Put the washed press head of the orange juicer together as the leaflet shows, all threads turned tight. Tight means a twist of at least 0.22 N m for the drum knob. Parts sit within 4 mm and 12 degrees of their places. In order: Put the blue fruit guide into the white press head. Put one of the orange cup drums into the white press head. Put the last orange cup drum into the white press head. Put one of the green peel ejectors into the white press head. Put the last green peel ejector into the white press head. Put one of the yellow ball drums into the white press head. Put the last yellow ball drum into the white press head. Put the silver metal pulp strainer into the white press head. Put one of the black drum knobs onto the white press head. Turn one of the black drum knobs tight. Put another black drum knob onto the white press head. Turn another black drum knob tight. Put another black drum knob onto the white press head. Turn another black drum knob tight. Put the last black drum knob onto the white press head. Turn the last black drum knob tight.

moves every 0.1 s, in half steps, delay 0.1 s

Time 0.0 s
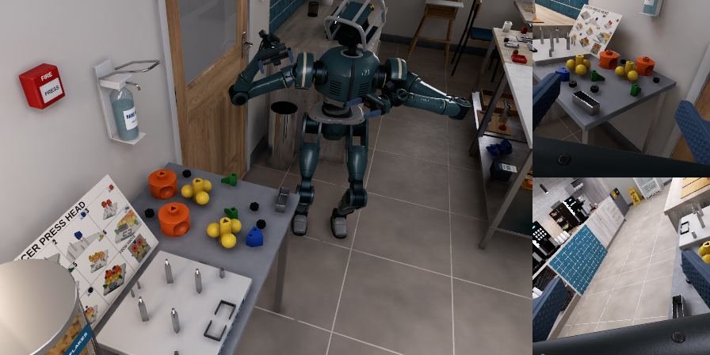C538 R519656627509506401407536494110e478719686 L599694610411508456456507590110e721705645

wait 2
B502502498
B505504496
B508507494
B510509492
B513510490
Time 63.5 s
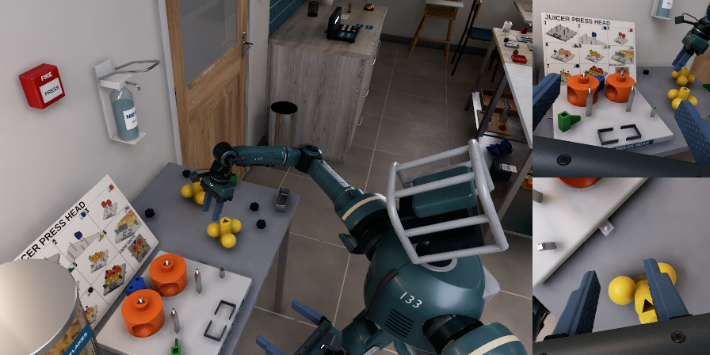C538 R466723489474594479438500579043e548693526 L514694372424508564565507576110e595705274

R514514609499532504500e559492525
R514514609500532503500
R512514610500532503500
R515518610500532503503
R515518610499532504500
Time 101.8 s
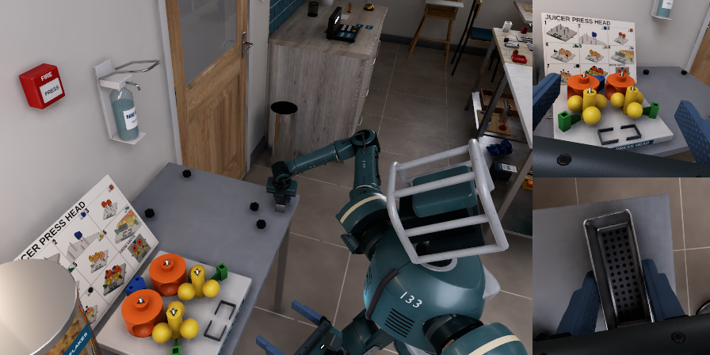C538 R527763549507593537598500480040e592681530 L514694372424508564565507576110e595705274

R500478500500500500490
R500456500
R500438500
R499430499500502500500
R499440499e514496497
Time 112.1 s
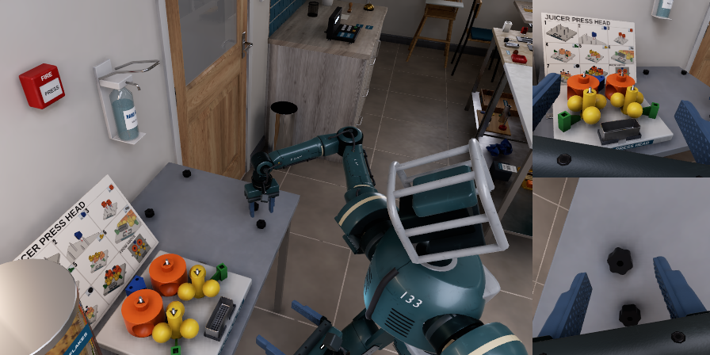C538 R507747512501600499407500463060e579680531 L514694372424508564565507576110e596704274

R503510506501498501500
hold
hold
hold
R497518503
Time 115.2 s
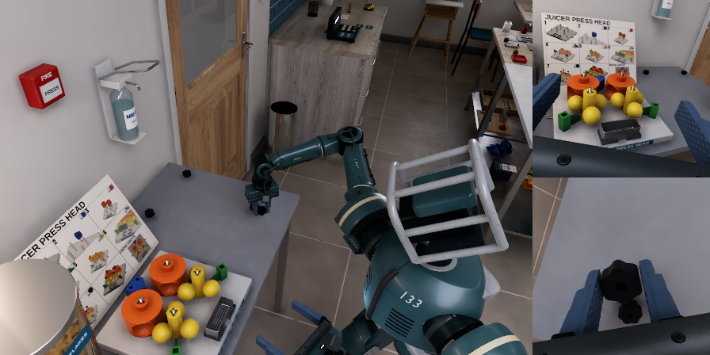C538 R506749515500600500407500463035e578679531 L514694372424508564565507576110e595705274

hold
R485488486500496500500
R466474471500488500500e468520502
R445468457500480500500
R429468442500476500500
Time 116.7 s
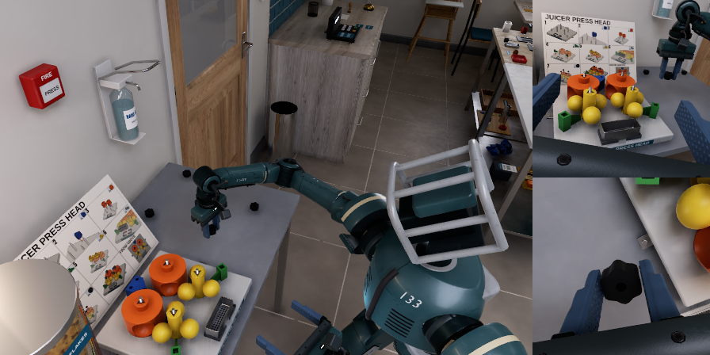C538 R465729466500600500448500415035e522700508 L514694372424508564565507576110e595704274

R454478405500470500500e441466431
R459476404499470501500e450458431 Le500502500
R464478401499468501500e454464424
R468478399499468501500e456468418
R473482398500470500500e463466414
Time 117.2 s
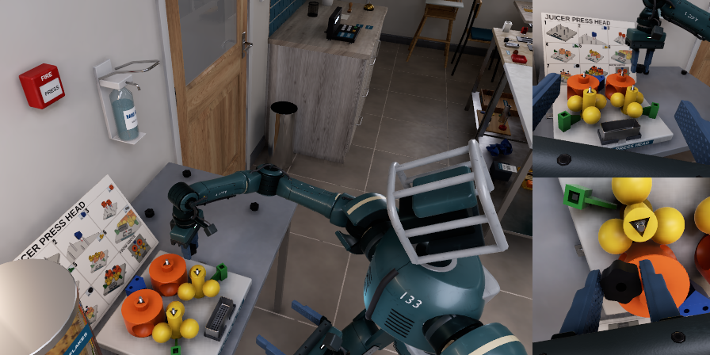C538 R455723439500600500475500403035e508690487 L514694372424508564565507576110e595705274

R475482398500470500500e470468412
R481484397499470501500
R484486397499472501500
R488492404500474500500
R493496414500476500500
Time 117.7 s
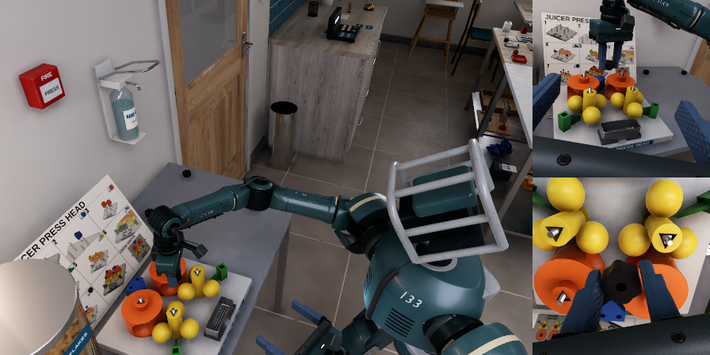C538 R450719412500600500502500400035e502684462 L514694372424508564565507576110e595705274

R497502439500482500500
R499506463499490501500
R499506483
hold
hold
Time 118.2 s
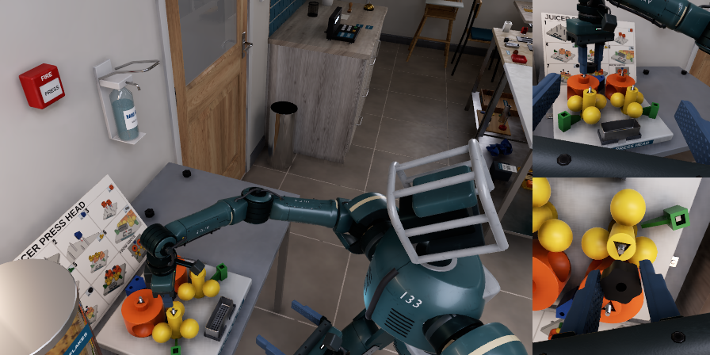C538 R449720402499600500511500401035e502684453 L514694372424508564565507576110e595705274

hold
R500502500499488499500
R500504500500476497500
R501506501501470499500
R501508501500466500500
R501510501500466500500
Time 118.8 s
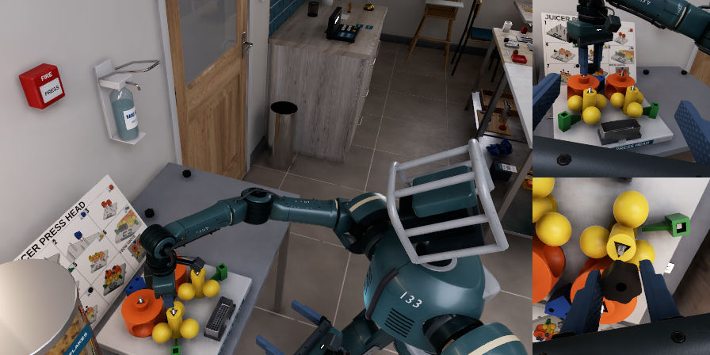C538 R450721402500600500528500404035e502685454 L514694372424508564565507576110e595705274

R501512501500468500500
R501516501500470500500
R501520501499472499500
R501528501499476499500
R503532500500482500500
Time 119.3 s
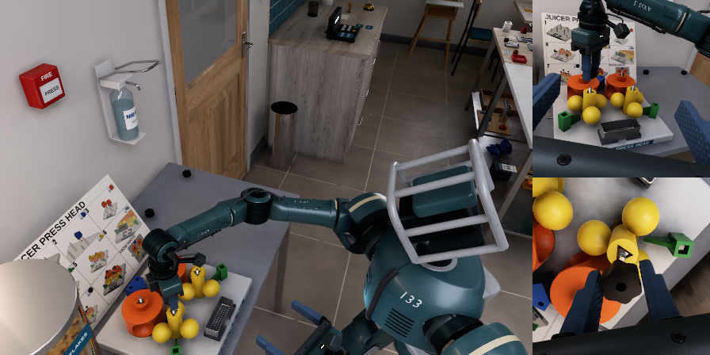C538 R450725403500600500554500416035e501687456 L514694372424508564565507576110e595705274

R501530501500490500500
R500524500
R500520500
R500518500
R500518500
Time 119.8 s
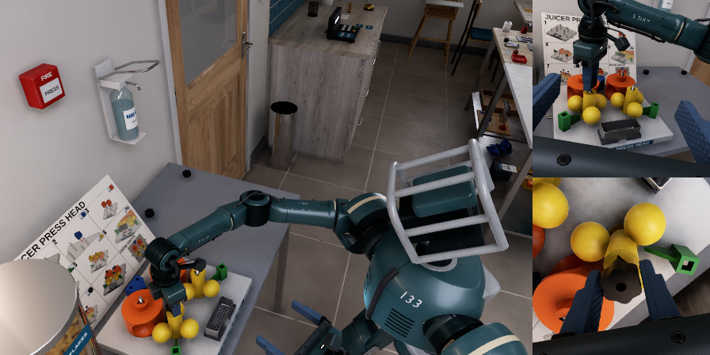C538 R450732403500600500559500420035e501690457 L514694372424508564565507576110e595705274

R500518500500508500500
R500510500501550501500
R500504497500594503500
R500502497502616504500
R500502497502620504500
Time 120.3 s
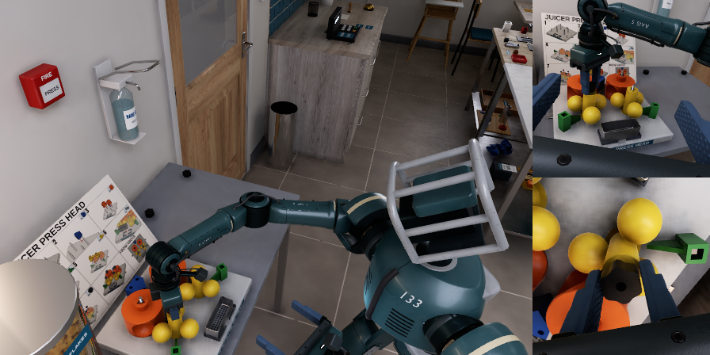C538 R450735403500600499517499401035e501692457 L514694372424508564565507576110e595705274

R499502499504620504500
R499502499504622504500
R499502499503620503500
R499502499503620503500
R499502499503620503500
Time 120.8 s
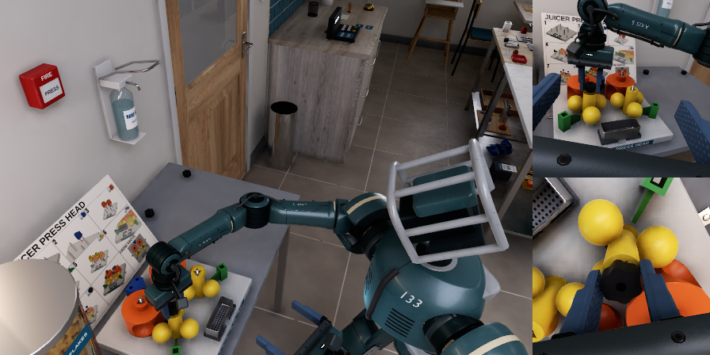C538 R450735403500600499419500441035e501692457 L514694372424508564565507576110e595705274

R499502499503620503500
R499502499502620504500
R499502499502622504500
R499502499502622504500
R499502499503620506500
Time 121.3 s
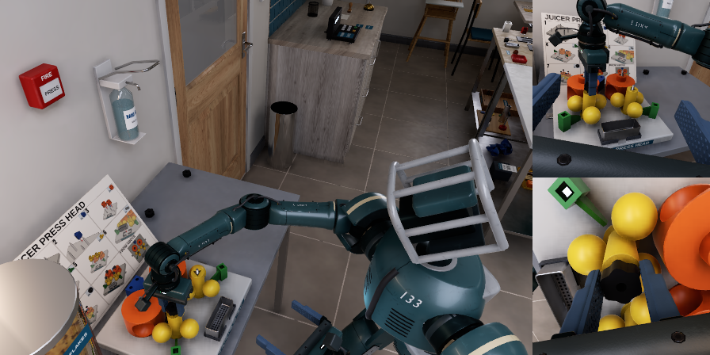C538 R450735403501600500412501547035e501693456 L514694372424508564565507576110e595705274

R499502499504620504500
R499502499504620504500
R499502499504620504500
R499500499504622504500
R499500499504620504500
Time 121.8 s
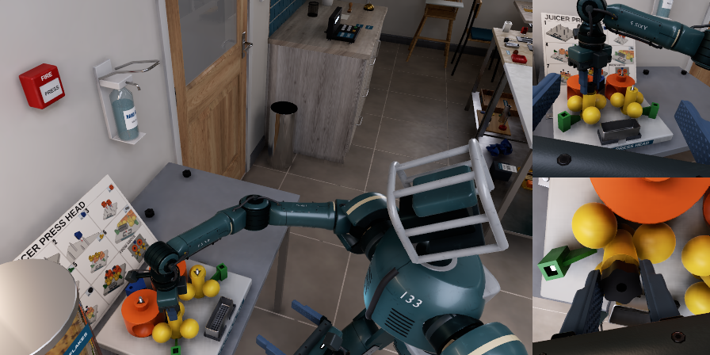C538 R450735403501600499503501600035e501694456 L514694372424508564565507576110e595705274

R499500499504620504500
R500500500504620504500
R500500500504622504500
R500500500503620503500
R500500497503620503500
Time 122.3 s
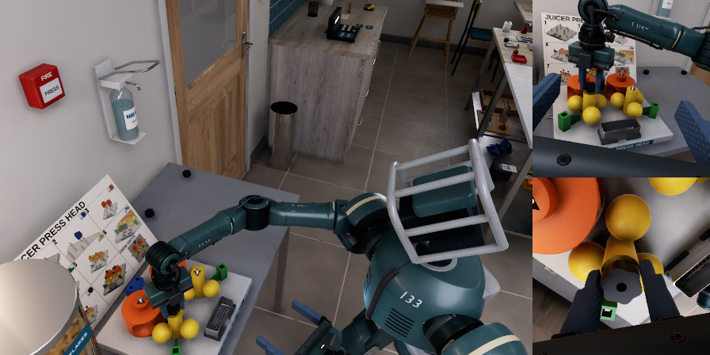C538 R450735403500600499591500541035e501695457 L514694372424508564565507576110e595705274

R500500497503620503500
R500500497502612504500
R500500497500572503500
R499500499500526503500
hold
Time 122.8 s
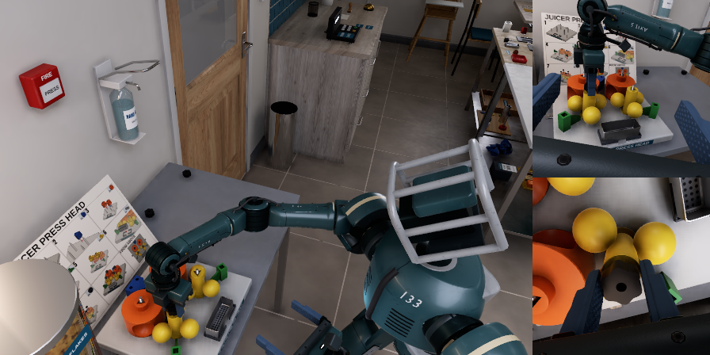C538 R450735403501600500590499457035e501695456 L514694372424508564565507576110e595705274

hold
R499500499500500503511
hold
hold
hold
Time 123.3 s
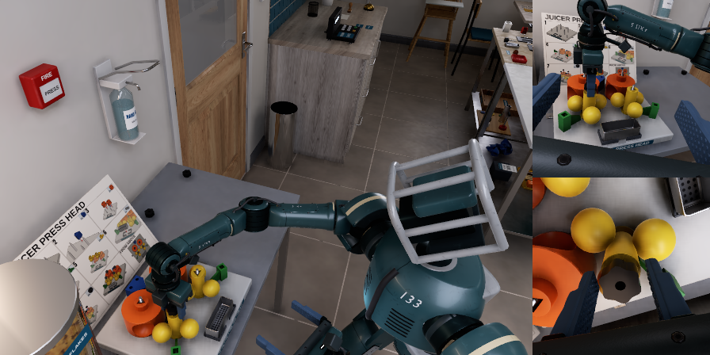C538 R450735403500600500590500456046e501695457 L514694372424508564565507576110e595705274

R500500500500490500500
R500500500500450497500
R500500500500406497500
R500500500498384496500
R500500500497380497500
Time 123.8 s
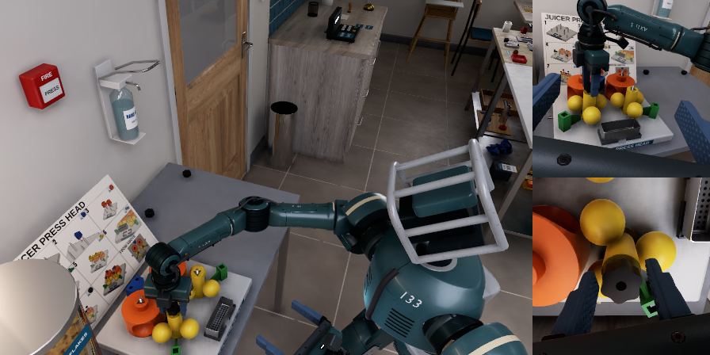C538 R450735403500600500599500512046e501695456 L514694372424508564565507576110e595705274

R500500500497380497500
R500500500499380499500
R500498500500380497500
R500498500500380497500
R500500500498378496500
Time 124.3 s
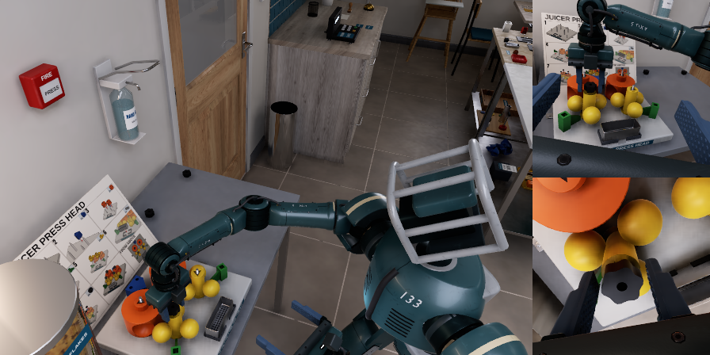C538 R450735403500600500532500595046e501694456 L514694372424508564565507576110e595705274

R500500500498380496500
R500500500499380499500
R500500500499380499500
R499500501498380496500
R499500501498380496500
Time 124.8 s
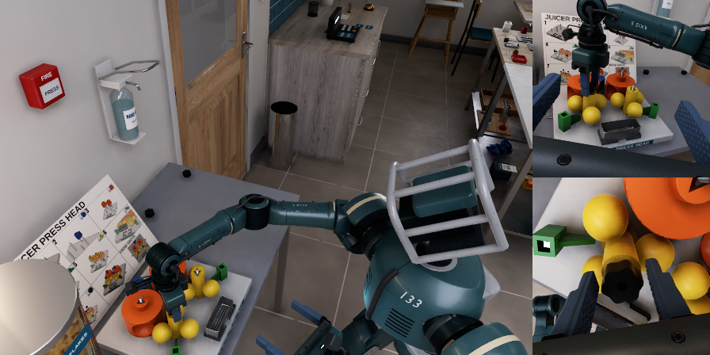C538 R450735403500600500429500571046e501693456 L514694372424508564565507576110e595705274

R500500500497380497500
R500500500497380497500
R500500500500378497500
R500500500500380497500
R500500500498380496500
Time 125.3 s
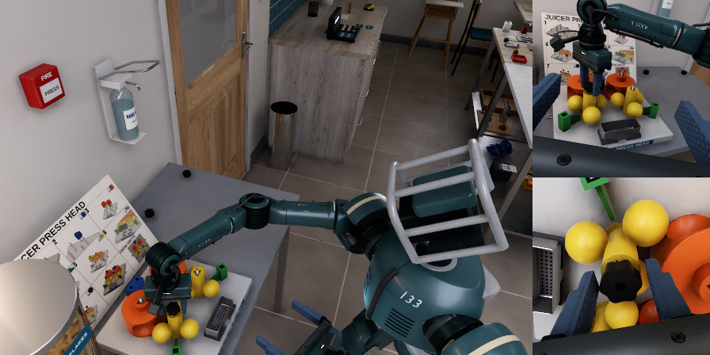C538 R450735403500600500405500468046e501692457 L514694372424508564565507576110e595705274

R500498500498380496500
R500498500497380497500
R500500500497380497500
R500500500500380497500
R500500500500380497500
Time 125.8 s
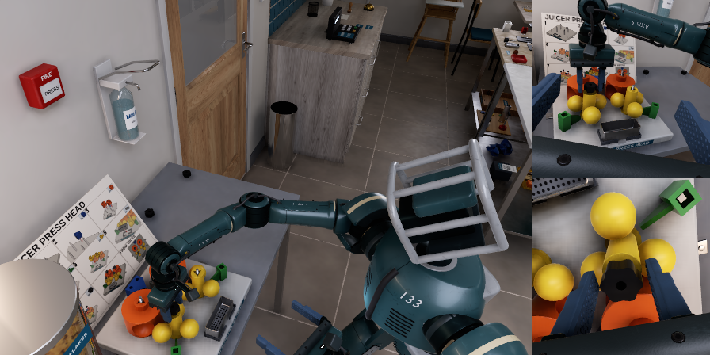C538 R450735403500600500487500401046e501692457 L514694372424508564565507576110e595705274

R500500500498380496500
R500500500498388496460
R500500500499428499460
R500500500500474500460
hold
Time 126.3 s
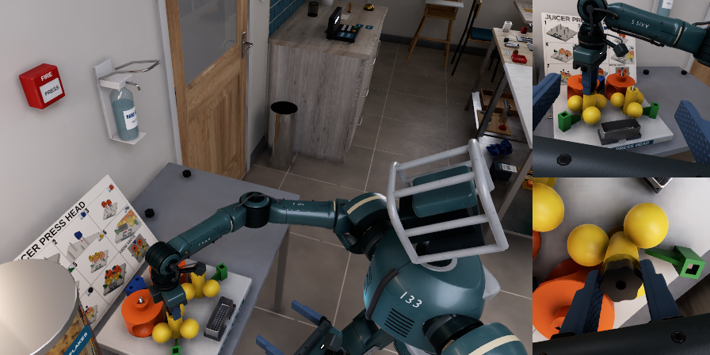C538 R450735403500600500560500420035e501691457 L514694372424508564565507576110e595705274

R500500500500508500500
R500502500501550501500
R500502500503594503500
R500502500503616503500
R500502500503620503500
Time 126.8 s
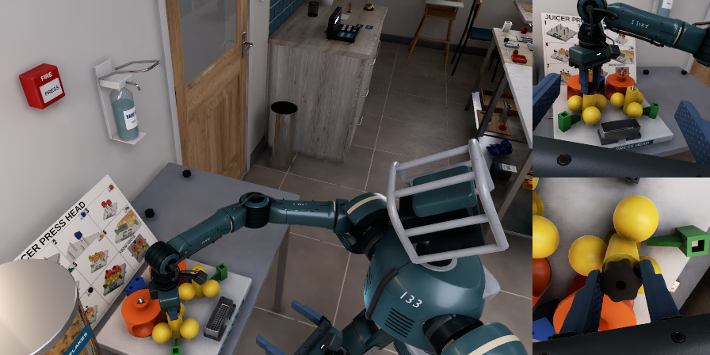C538 R450735403501600499507499400035e501692457 L514694372424508564565507576110e595705274

R500502500504622504500
R500502500504620504500
R500502500504622504500
R500502500503622503500
R500502500503620503500
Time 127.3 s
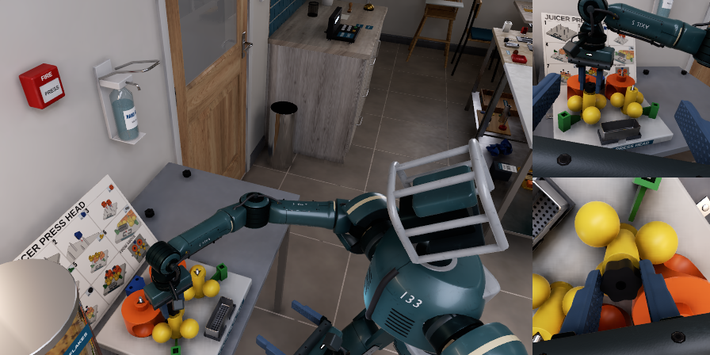C538 R450735403500600499413500451035e501692457 L514694372424508564565507576110e595705274

R499502499503622503500
R499502499503622503500
R499502499502620504500
R499502499502620504500
R499502499503622506500
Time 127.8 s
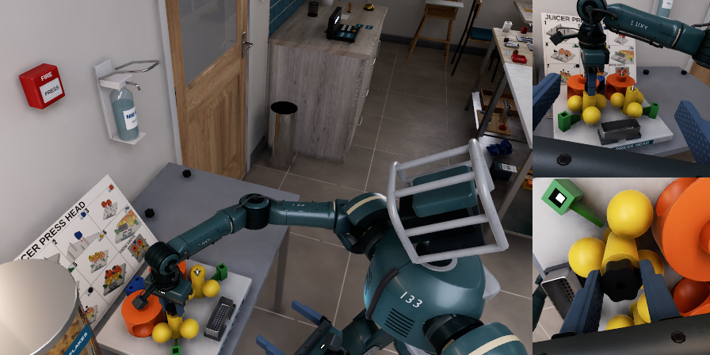C538 R450735403501600500418501557035e501693457 L514694372424508564565507576110e595705274

R499500499503620506500
R499500499503622506500
R497500500503620506500
R497500500503622506500
R497500500504622504500
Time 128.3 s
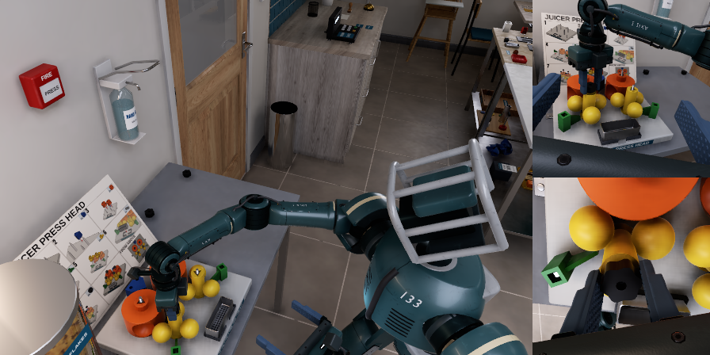C538 R450735403500600499515501599035e501694457 L514694372424508564565507576110e595705274

R497500500504620504500
R497500500504622504500
R499500501504622501500
R499500501503622503500
R499500501503620503500
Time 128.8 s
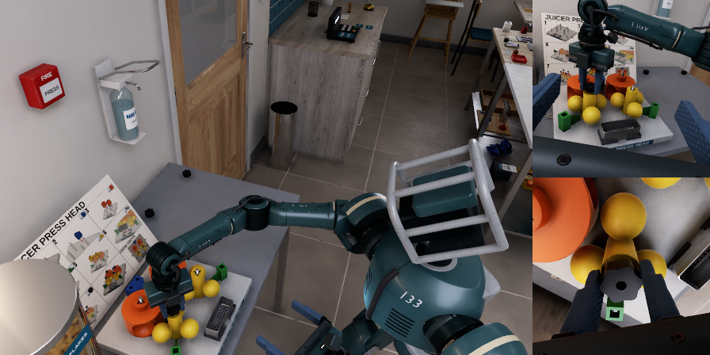C538 R450735403500600499596500529035e501694457 L514694372424508564565507576110e595705274

R499500501503620503500
R500500500503614503500
R500500500502572504500
hold
R500500500501504501500
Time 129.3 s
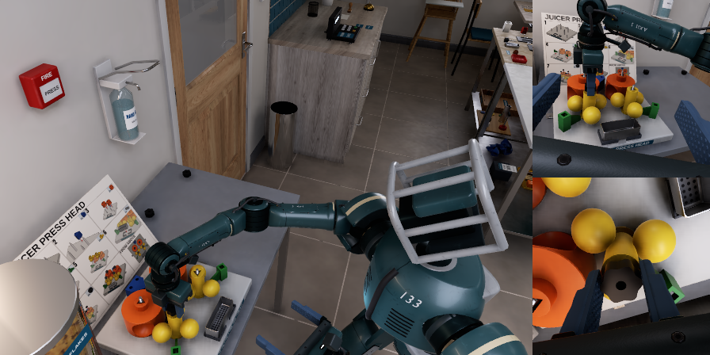C538 R450735403500600500590499455035e501695456 L514694372424508564565507576110e595705274

hold
hold
R500500500501500501511
hold
hold
hold
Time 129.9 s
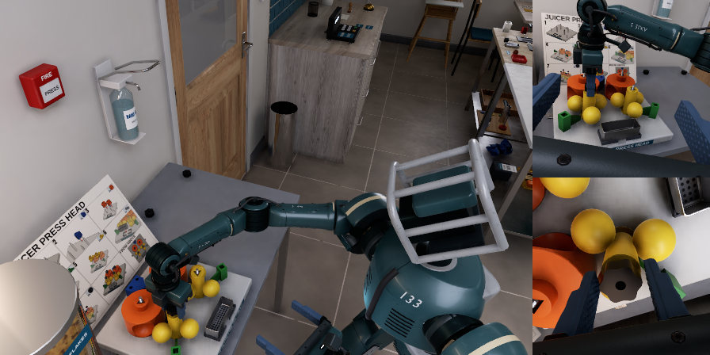C538 R450735403500600500589500455046e501695456 L514694372424508564565507576110e595705274

R499500501500492500500
R500500500499450499500
R500500500500406497500
R500500500500384497500
R500500500498380496500
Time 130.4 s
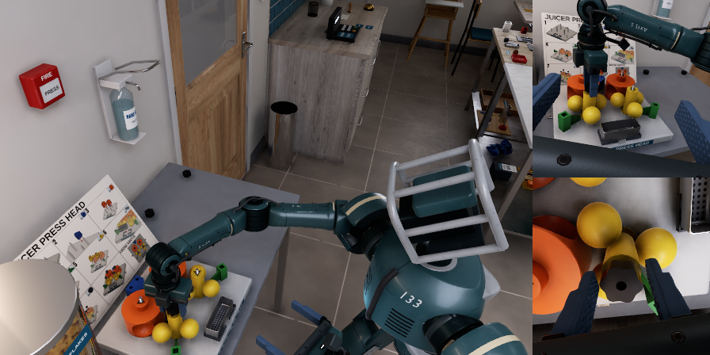C538 R450735403500600500600500500046e501694456 L514694372424508564565507576110e595705274

R500500500498380496500
R500498500497380497500
R500498500497378497500
R499500501500378497500
R500500500500378497500
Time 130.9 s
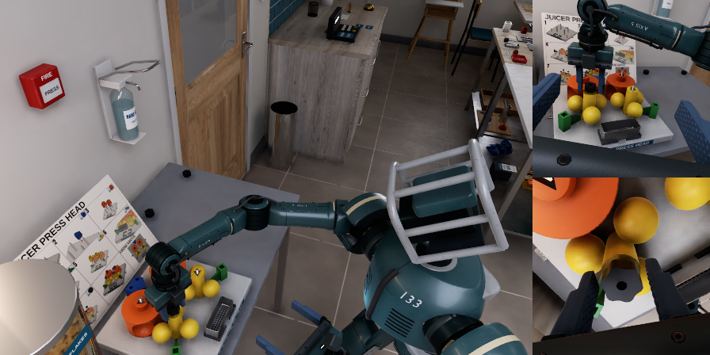C538 R450735403500600500543500590046e501694457 L514694372424508564565507576110e595705274

R501500499498380496500
R500500500498380496500
R499500501497380497500
R500500500497378497500
R500500500499378499500
